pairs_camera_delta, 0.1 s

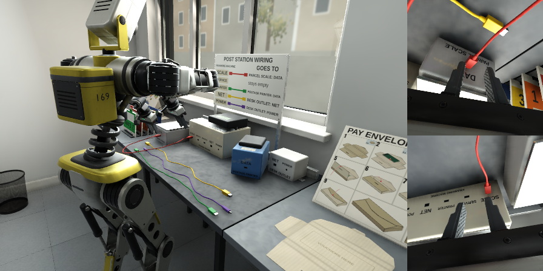R -109 -55 1308, 36 75 55, -61 -26 75, 33. L -287 -28 1393, 26 73 63, -80 -20 56, 33. Base. Camera 1248, 2 -95 -31

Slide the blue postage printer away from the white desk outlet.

R: position x=+32 y=-4 z=-49 rotation rx=-1.3 ry=-3.2 rz=+0.1 grip=+15 | L: position x=-5 y=-6 z=-7 rotation rx=+0.7 ry=-10.0 rz=-3.1 | base forward=+0 left=+0 turn_left=+0.0
